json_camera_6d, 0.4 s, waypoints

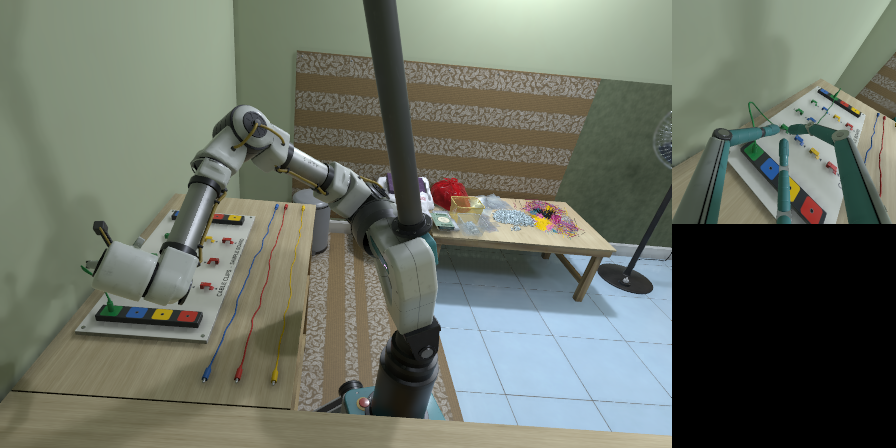R -466 85 896, -46 4 89, 89 4 46, 15, tips 0 -15 200, 12 7 199, -12 7 200. Base. Camera 732, 8 -87 -49
{"arm": {"position": [-0.466, 0.085, 0.896], "rotation": [0.017, -0.998, 0.057, 0.887, 0.042, 0.459], "gripper": 0.015, "thumb": [0.000, -0.015, 0.200], "index": [0.012, 0.007, 0.199], "middle": [-0.012, 0.007, 0.200]}, "base": [0.000, 0.000, 0.000]}

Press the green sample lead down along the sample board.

{"arm": {"position": [-0.449, 0.064, 0.948], "rotation": [0.344, -0.843, 0.413, 0.914, 0.402, 0.060], "gripper": 0.016, "thumb": [0.000, -0.015, 0.200], "index": [0.012, 0.008, 0.200], "middle": [-0.013, 0.007, 0.200]}, "base": [0.000, 0.000, 0.000]}
